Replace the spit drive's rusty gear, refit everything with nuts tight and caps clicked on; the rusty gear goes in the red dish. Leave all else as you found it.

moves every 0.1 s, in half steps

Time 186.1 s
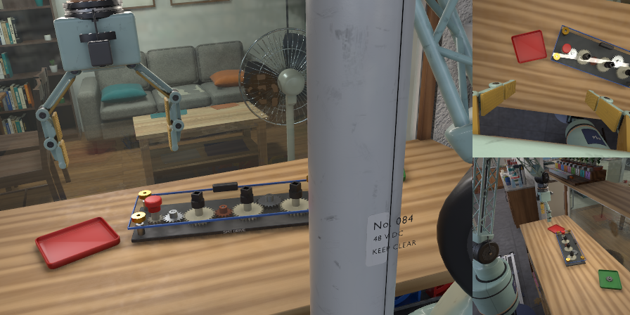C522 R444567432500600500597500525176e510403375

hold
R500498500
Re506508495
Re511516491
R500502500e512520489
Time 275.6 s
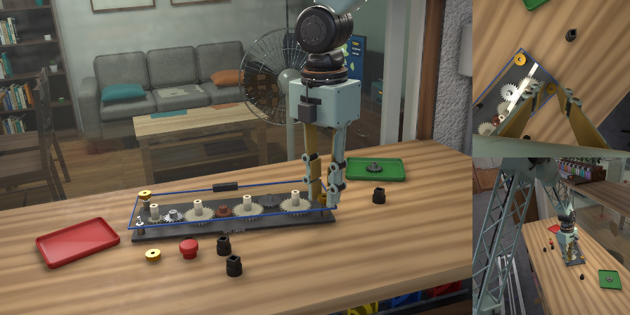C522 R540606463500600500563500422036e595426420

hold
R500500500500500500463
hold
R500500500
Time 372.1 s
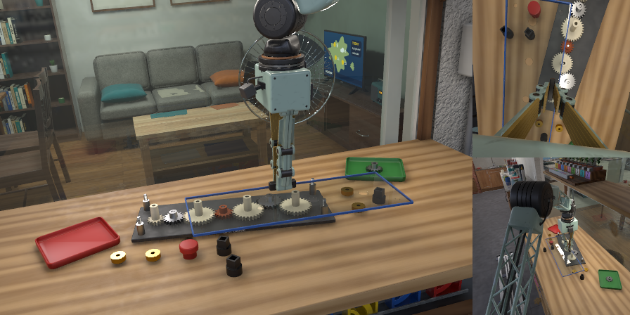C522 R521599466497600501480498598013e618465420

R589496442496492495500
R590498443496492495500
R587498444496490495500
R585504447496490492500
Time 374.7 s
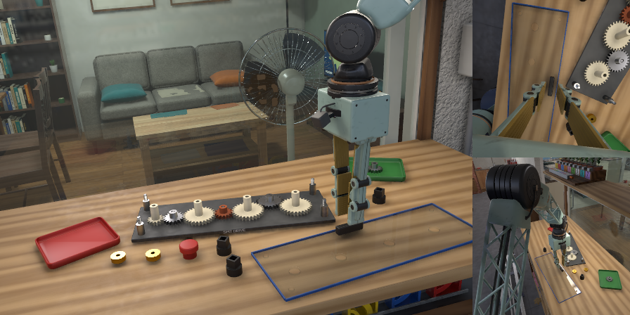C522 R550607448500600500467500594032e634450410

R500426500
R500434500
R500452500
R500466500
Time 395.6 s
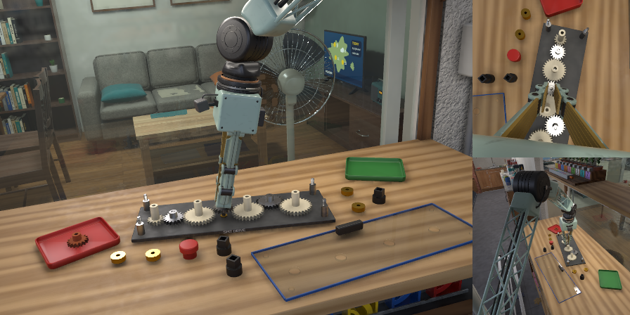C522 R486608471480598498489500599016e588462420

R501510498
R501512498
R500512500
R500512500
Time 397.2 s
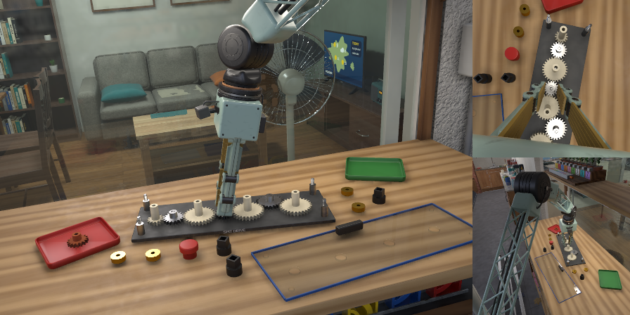C522 R486611470479598498489500599034e587463420

R500470500
R500452500
R506450499
R530460489499496497500
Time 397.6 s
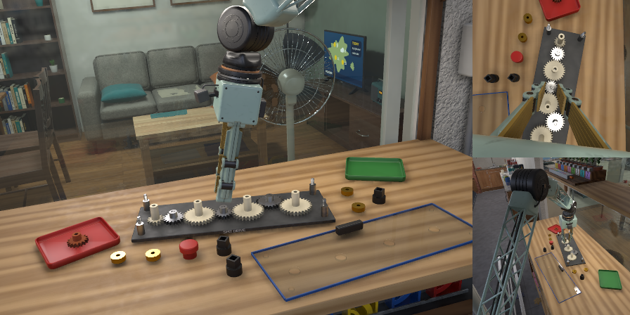C522 R487602470479598498488500599034e590460418

R558476479500494493500
R584488470501492491500
R597494465501490491500
R605498461500490490500
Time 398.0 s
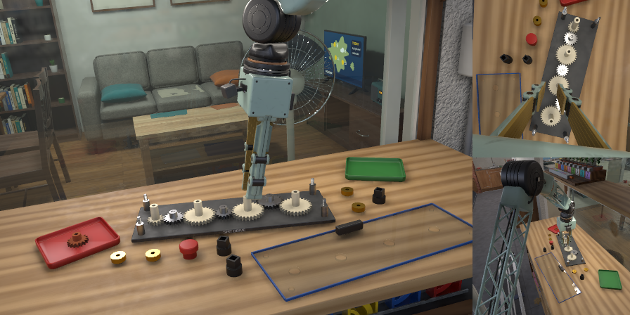C522 R505600464484599498482499598034e600451413

R605500461501492488500
R605500461499492487500
R605500461499490487500
R607500462499490487500
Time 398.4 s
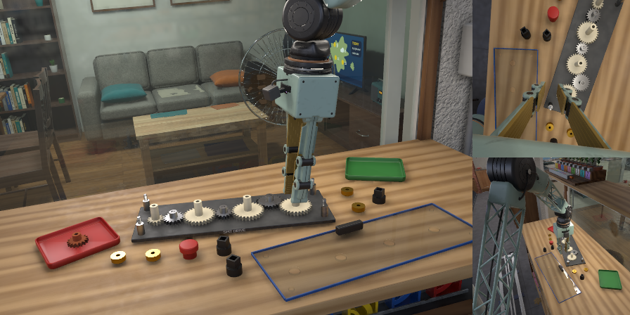C522 R527600456489599498476499597034e612443407

R605502461502492487500
R601510463502492487500
R592522466499490487500
R564538478499490487500
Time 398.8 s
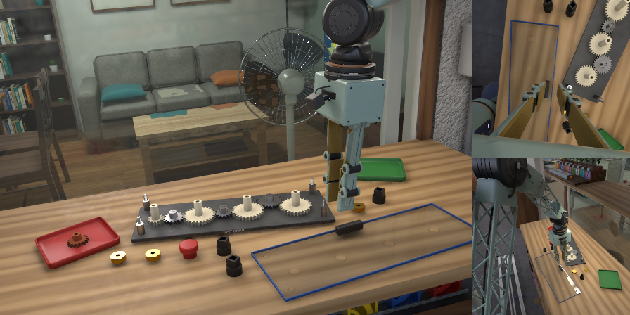C522 R547603449495600500470499595034e622437401

R534546489501492488500
R511538495
R504524498500498493500
R500512500
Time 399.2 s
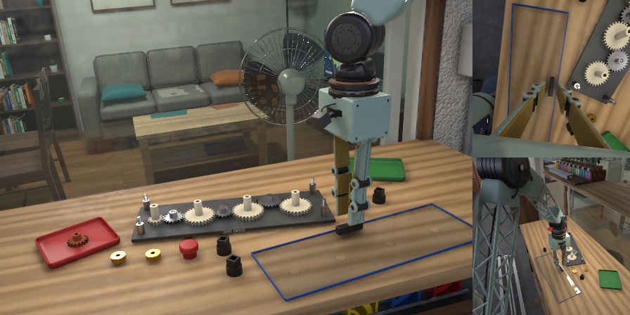C522 R550609448500600500467500594034e618438403

R500508500
R500502500
hold
R500502500
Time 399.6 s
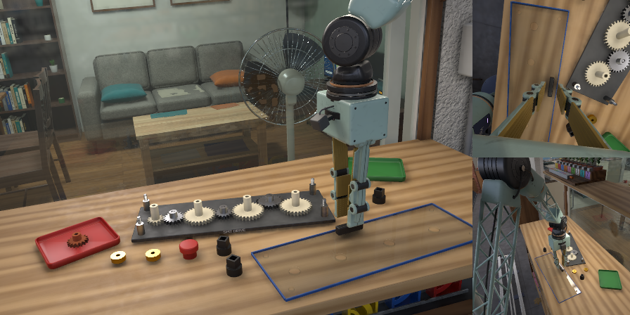C522 R550610448500600500467500594034e617439403

hold
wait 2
R502512501
R503522499
R503526499
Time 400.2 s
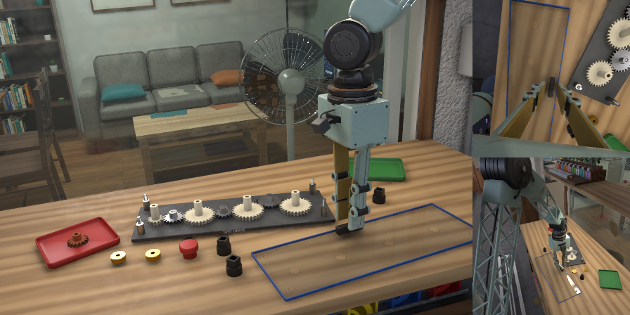C522 R550613448500600500467500594034e616440404

R500520500
R499516502
R500510500
hold
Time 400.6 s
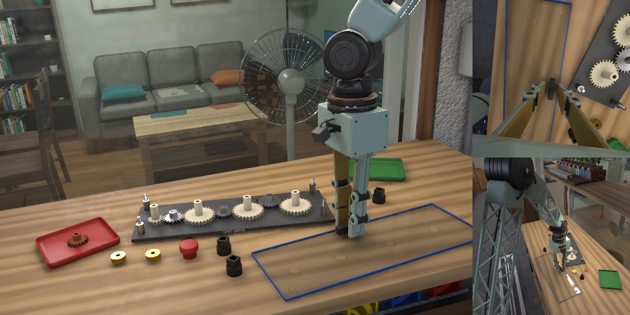C522 R550616448501600500467500594034e614441406

hold
R500500500500500500466
hold
hold
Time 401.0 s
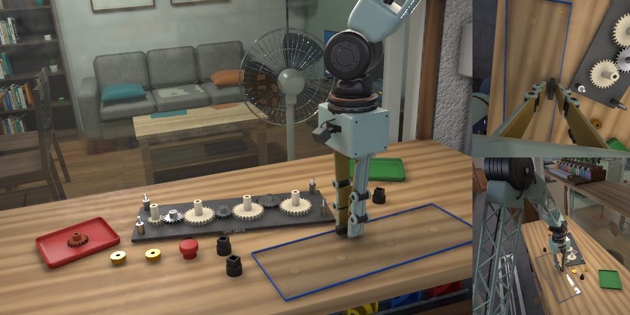C522 R551616448500600500467500594022e614441406

hold
hold
hold
hold
hold
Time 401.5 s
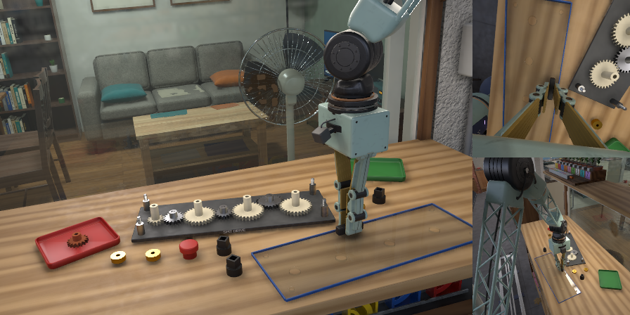C522 R551616448500600500467500594013e614441406

R500476500
R500452500
R500428500
R495426504
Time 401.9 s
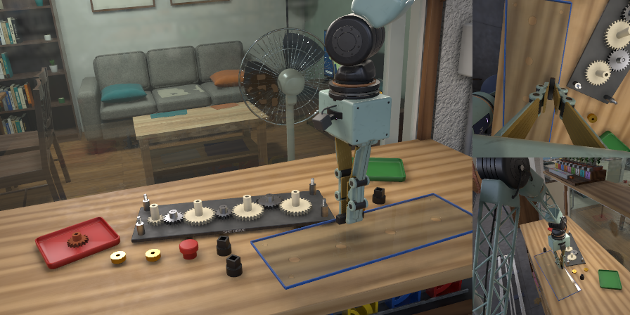C522 R550608448500600501467499594013e619438402

R474442516498504499500
R448470532497508501500
R429492546498510499500
R422498550500510500500
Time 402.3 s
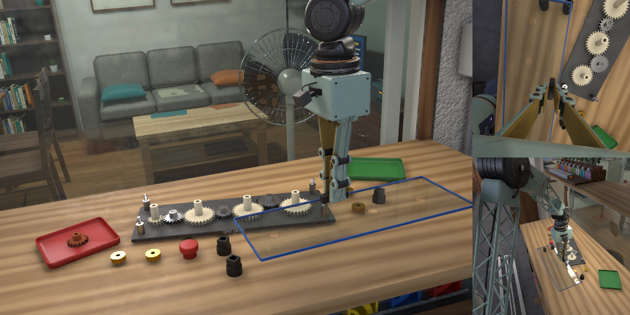C522 R541600454501600499472501596013e616440404

R416498551501508503500
R418500552501508503500
R418500552501510503500
R418500552502510504500
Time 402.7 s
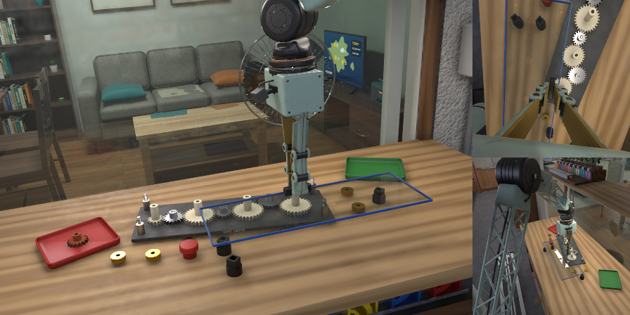C522 R524600464502600499478502598013e604448412

R418498552502508504500
R418498552502508504500
R418500552502510504500
R416500551502510504500
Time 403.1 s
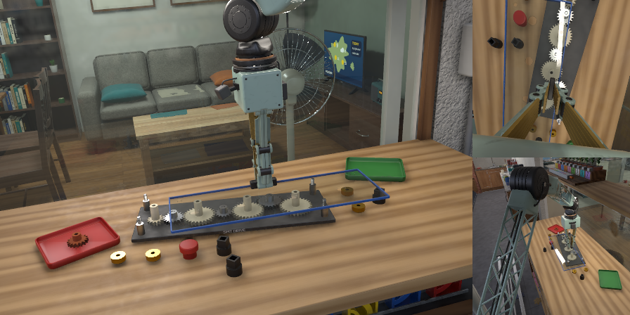C522 R506600475502600499485501599013e592459419

R418500552502508504500
R420500549502508504500
R432500543502510504500
R448500532502510504500
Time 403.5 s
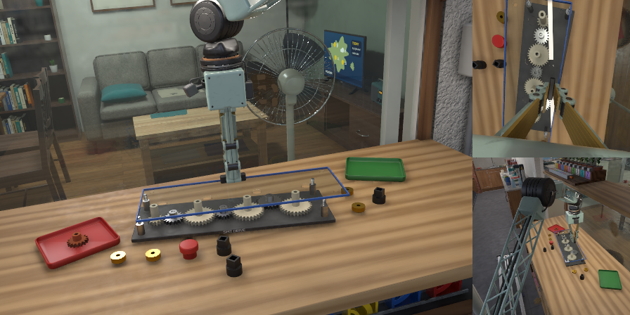C522 R490600486502600500493501600013e581471426

R473500518
R491502506
R501502498
hold
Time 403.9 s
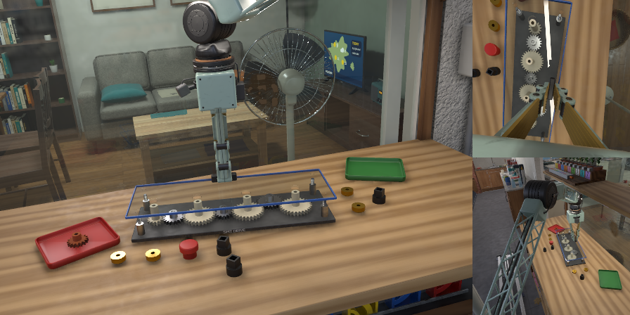C522 R486601488500600501495499600013e579473427

hold
R500496500496500499500
hold
hold
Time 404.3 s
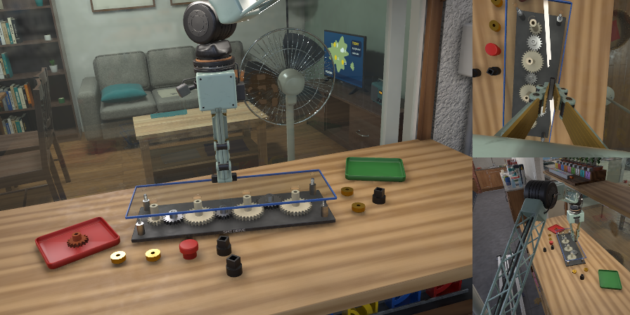C522 R486601488500600500494500600013e579474428

hold
hold
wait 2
R501500498
R501504498
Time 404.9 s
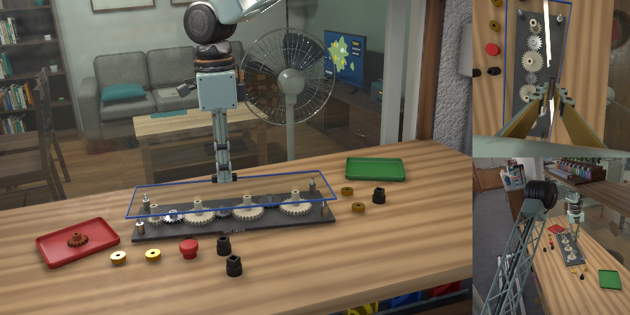C522 R487601488500600500495500600013e579474428

R498508499
R500508500
R500510500
R500510500
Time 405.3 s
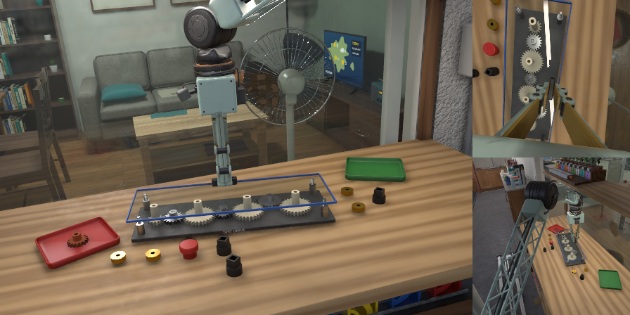C522 R486604488500600500495500600013e578475428

R501510498
R501508498
R500510500
R500510500
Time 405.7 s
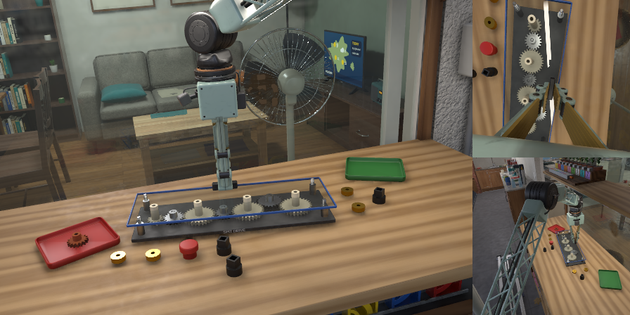C522 R486606488500600500495500600013e578475429

R500508500
hold
hold
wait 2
R500500500502500501519
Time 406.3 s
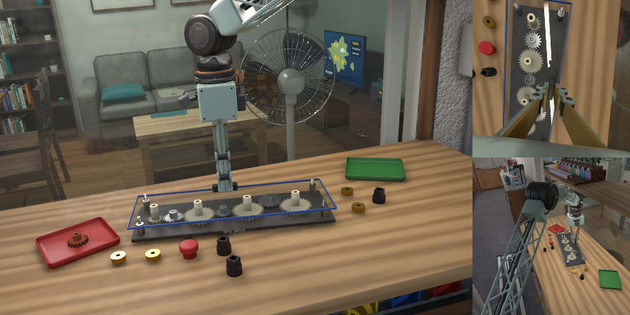C522 R486607488500600500495500600013e577476429

hold
R500502500500500500500
hold
hold
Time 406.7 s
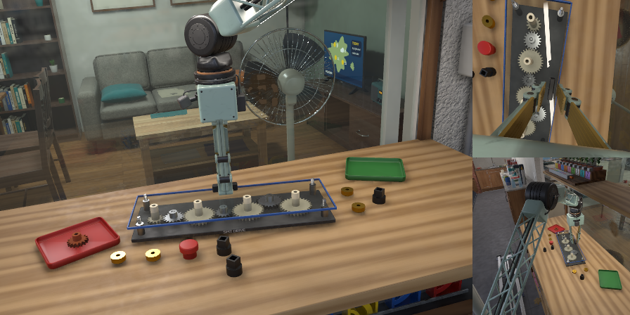C522 R486607488500600500495500600032e577476429

hold
hold
R500476500
R505456496500498500512
R526460484500488500500
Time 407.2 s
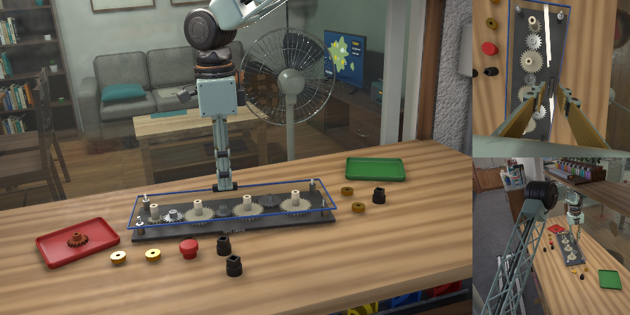C522 R487602487500600500494500600033e579474428

R547486474500476500500
R567498473500470500500
R579498481500468500500
R584498495498468499500
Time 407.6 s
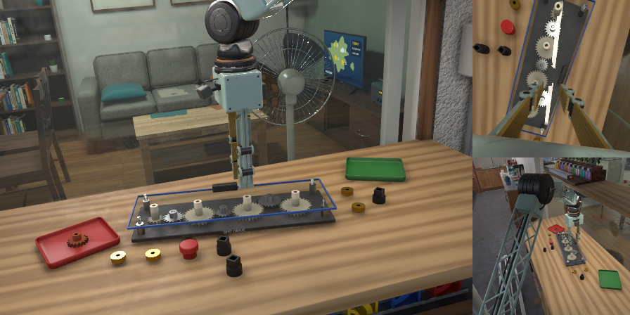C522 R499601483499600501474499597044e588463423

R586500506497470498500
R585502515498470496500
R584502519499470497500
R583502521499470497500
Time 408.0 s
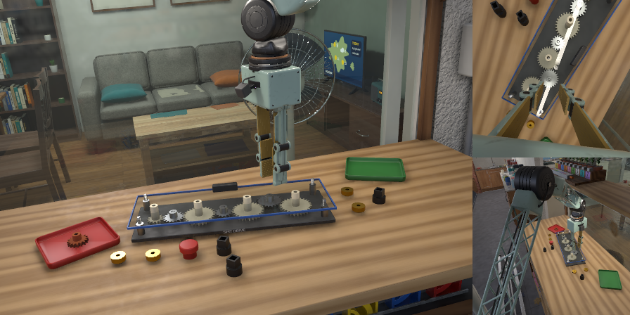C522 R517601485499600500453499588044e599456423

R583502524499470497500
R582502522499470497500
R583502521499470497500
R583504521501470496500
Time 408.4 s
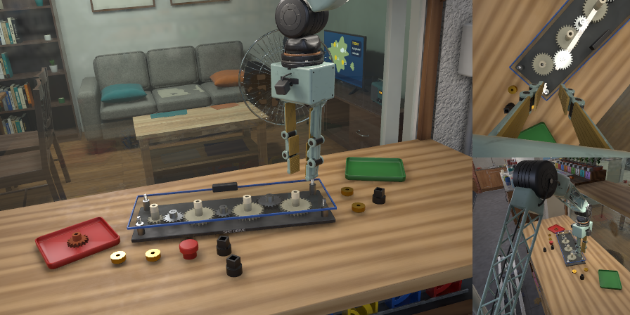C522 R535602490498600500434499576044e609451425

R584504519501470496500
R583504514499470497500
R581504505499470497500
R571508496501470498500
